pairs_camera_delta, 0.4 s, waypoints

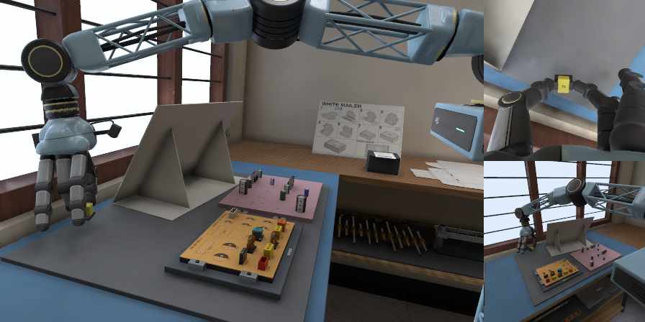R -329 84 672, 12 97 21, 9 20 -98, 33, tips 0 -31 175, 30 104 172, 0 26 177, -30 106 171. Base. Camera 330, 6 -97 -23

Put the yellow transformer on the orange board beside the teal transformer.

position x=+42 y=-8 z=-6 rotation rx=+3.0 ry=+24.6 rz=+7.9 grip=-15 thumb thumb_x=+0 thumb_y=+9 thumb_z=-2 index index_x=+0 index_y=-9 index_z=+4 middle middle_x=+0 middle_y=-13 middle_z=-4 ring ring_x=+0 ring_y=+1 ring_z=-1 | base forward=+0 left=+0 turn_left=+0.0
